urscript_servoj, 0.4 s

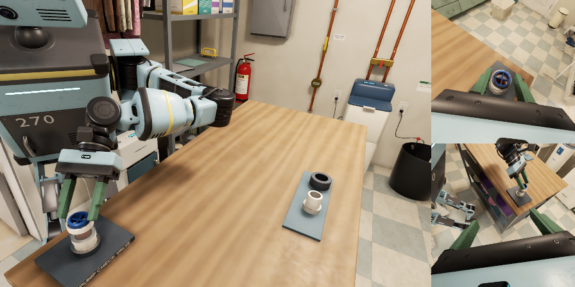R joints 85 61 -16 120 -58 90 -48, 401 -232 1111, 7 76 -64, 93 18 31, 110. L joints 110 38 -82 125 -138 71 63, 537 51 958, 67 -37 -64, -48 -87 -1, 48. Torso joints 371. Base. Camera 971 118 1328, -78 40 -49, 43 90 5
servoj([1.4753, 1.0680, -0.2852, 2.0875, -1.0105, 1.5660, -0.8453]) # right
rq_move(0) # right
servoj([1.9222, 0.6557, -1.4228, 2.1816, -2.4147, 1.2308, 1.0957]) # left
rq_move(143) # left
set_torso([0.371])
set_base([0.000, 0.000, 0.0000])

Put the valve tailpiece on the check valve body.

servoj([1.4718, 1.0679, -0.2860, 2.0894, -1.0124, 1.5641, -0.8458]) # right
servoj([1.9715, 0.7775, -1.3782, 2.2111, -2.3210, 1.2357, 1.0638]) # left
set_torso([0.372])
set_base([0.000, 0.000, 0.0003])
